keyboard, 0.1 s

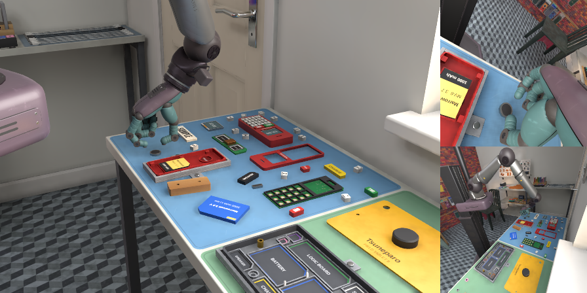R -141 434 954, 0 100 0, -95 0 -32, 15, tips 17 26 107, 17 68 108, 6 44 74, -10 40 66, -22 39 60. Base. Camera 450, 0 41 91, 100 0 0

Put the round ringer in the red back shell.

> f3
